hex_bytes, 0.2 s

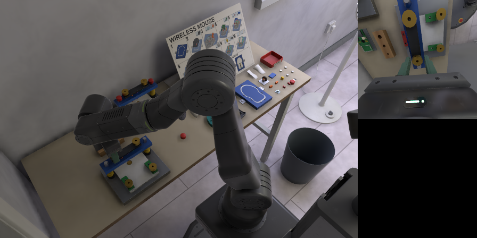R -241 816 516, 0 100 0, 56 0 -83, 36. Base. Camera 945, -2 77 63, 100 2 0

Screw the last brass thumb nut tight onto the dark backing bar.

8008008007FE8045979FA800800800
